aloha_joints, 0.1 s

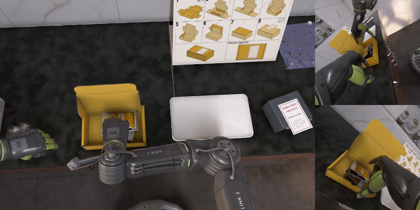R joints 73 2 -77 102 29 -104 83, 471 90 979, 14 0 -99, 99 0 14, 72, tips 15 -13 123, 16 106 124, 6 44 75, -10 40 66, -22 39 59. L joints 97 76 -106 97 137 -56 -72, 439 301 967, 7 -20 -98, -26 94 -21, 18, tips 15 -24 124, 15 -69 125, 7 -44 74, -10 -40 67, -22 -39 59. Torso joints 420. Base. Camera 253 -22 1842, 33 -4 -94, -11 -99 1
[1.700, 1.334, -1.854, 1.698, 2.396, -0.983, -1.260, 0.18, 0.015, -0.024, 0.124, 0.015, -0.069, 0.125, 0.007, -0.044, 0.074, -0.010, -0.040, 0.067, -0.022, -0.039, 0.059, 1.274, 0.043, -1.348, 1.772, 0.501, -1.812, 1.450, 0.75, 0.015, -0.013, 0.123, 0.016, 0.106, 0.124, 0.006, 0.044, 0.075, -0.010, 0.040, 0.066, -0.022, 0.039, 0.059, 0.420, 0.000, 0.000, 0.000]

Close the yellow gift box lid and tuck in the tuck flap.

[1.688, 1.299, -1.851, 1.697, 2.390, -0.963, -1.250, 0.19, 0.015, -0.023, 0.125, 0.015, -0.069, 0.125, 0.006, -0.044, 0.074, -0.010, -0.040, 0.066, -0.022, -0.039, 0.059, 1.294, 0.044, -1.343, 1.792, 0.491, -1.820, 1.443, 0.67, 0.015, -0.002, 0.124, 0.015, 0.096, 0.125, 0.006, 0.044, 0.075, -0.010, 0.040, 0.066, -0.022, 0.039, 0.058, 0.420, 0.000, 0.000, 0.000]
